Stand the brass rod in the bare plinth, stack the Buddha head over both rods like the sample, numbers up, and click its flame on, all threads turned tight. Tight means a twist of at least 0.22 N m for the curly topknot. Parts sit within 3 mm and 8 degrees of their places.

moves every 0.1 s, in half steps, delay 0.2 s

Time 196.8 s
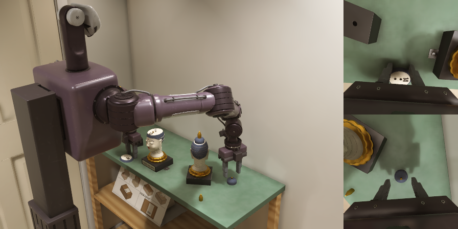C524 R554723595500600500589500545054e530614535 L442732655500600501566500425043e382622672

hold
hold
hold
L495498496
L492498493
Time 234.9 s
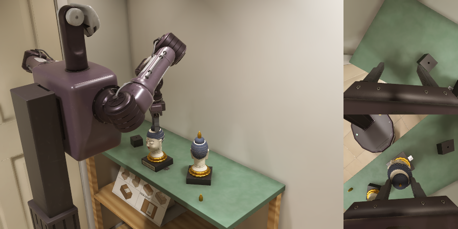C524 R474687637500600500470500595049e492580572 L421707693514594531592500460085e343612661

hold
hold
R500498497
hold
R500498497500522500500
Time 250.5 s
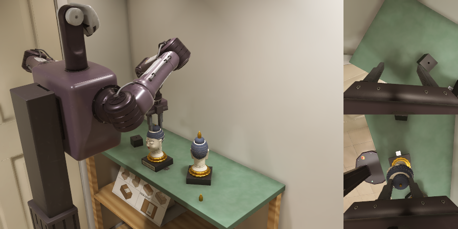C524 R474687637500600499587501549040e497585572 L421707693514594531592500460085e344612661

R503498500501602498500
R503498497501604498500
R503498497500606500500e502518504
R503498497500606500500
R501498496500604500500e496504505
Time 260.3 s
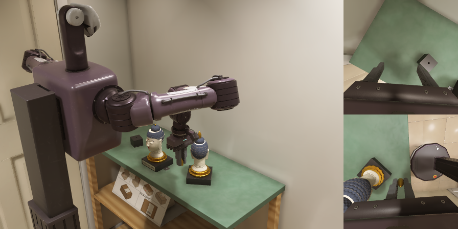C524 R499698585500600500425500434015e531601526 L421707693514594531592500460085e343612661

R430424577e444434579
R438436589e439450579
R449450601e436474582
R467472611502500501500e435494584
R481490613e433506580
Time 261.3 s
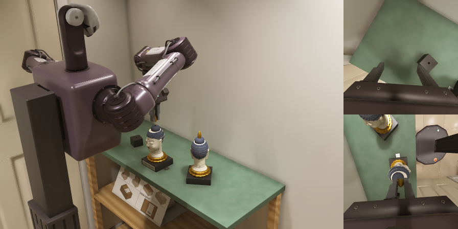C524 R474675635500600499425499434015e501584568 L421707693514594531592500460085e343612661

hold
hold
hold
hold
hold
R500498494
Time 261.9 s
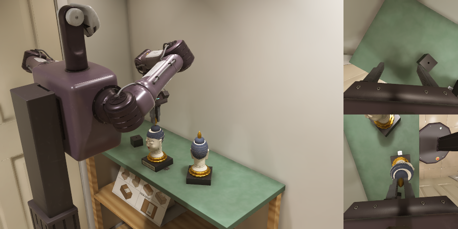C524 R474679637500600500425500434015e500586570 L421707693514594531592500460085e343612661

hold
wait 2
R500506497
R498512496
R498516496
R500514497
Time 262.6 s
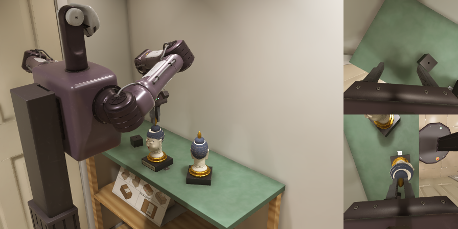C524 R474680637500600500425500434015e500587570 L421707693514594531592500460085e343612661

R500514497
R500516497
hold
hold
R500508497
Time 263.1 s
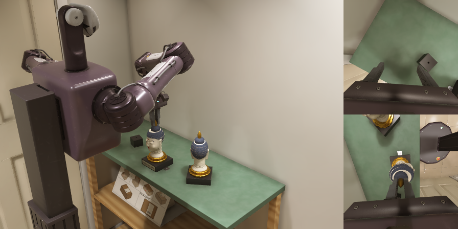C524 R474682637500600500425500434016e500588571 L421707692514594531592500460085e343612661

R500502497
R500496497
R500490497
hold
hold
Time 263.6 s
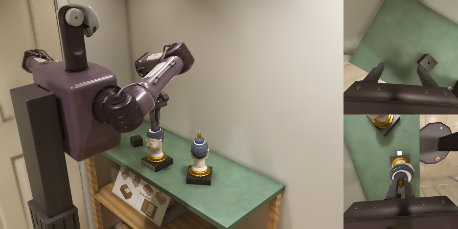C524 R474682637500600500425500434015e500588571 L421707693514594531592500460085e343612661

R500494497
R500496497500500500516
R500498497
hold
hold
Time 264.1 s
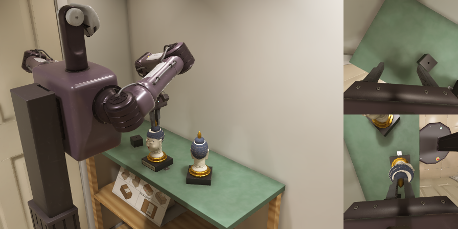C524 R474682637500600499425500434015e500588571 L421707693514594531592500460085e343612661

hold
hold
R500496494
R501480496
R502460494
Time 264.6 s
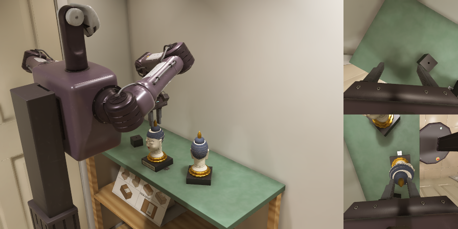C524 R474682637500600499425500434031e500588571 L421707693514594531592500460085e343612661

R511448478e508466478
R523448459e519452460
R538460435e533452444
R548476417e546466432
R551486417
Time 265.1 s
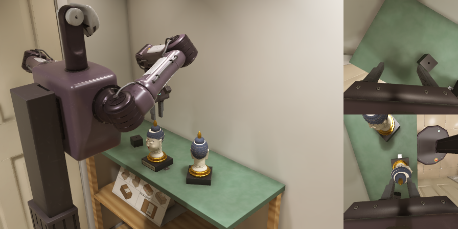C524 R478671632500600500425500434031e502581565 L421707693514594531592500460085e343612661

R546488426
R533490444500500500500
R520492462
R508494478
R502498491
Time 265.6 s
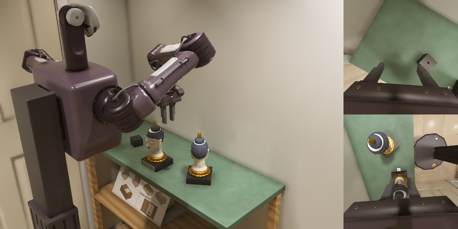C524 R490668613500600500425500434031e515575547 L421707693514594531592500460085e343612661

hold
hold
hold
hold
hold
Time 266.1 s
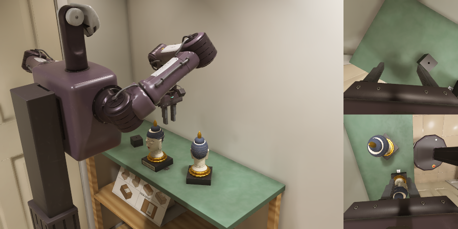C524 R490667612500600500425500434031e516575545 L421707693514594531592500460085e343612661

hold
hold
hold
hold
hold
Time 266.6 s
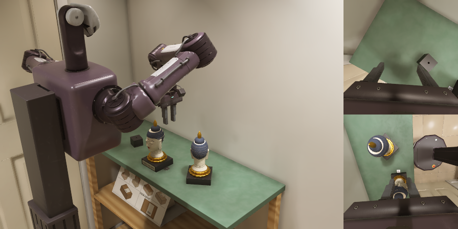C524 R490667611500600500425500434031e516575545 L421707693514594531592500460085e343612661

done
